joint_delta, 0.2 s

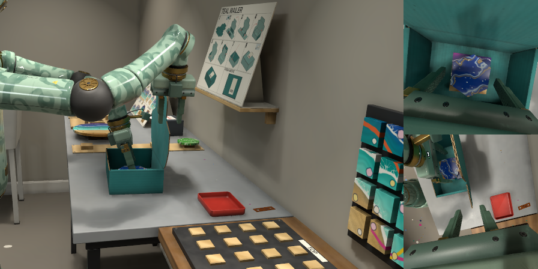R joints 92 27 -55 72 137 -140 10, 585 -178 237, 1 21 -98, 100 -5 0, 40. L joints 86 13 -89 94 91 -101 104, 516 -4 56, 31 -5 -95, -15 -99 0, 110. Torso joints 304. Base. Camera 293 -1300 468, 32 92 -23, 95 -31 7

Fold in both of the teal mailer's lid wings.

R500499500500499500500500 L542541542540581481348500 B500500500
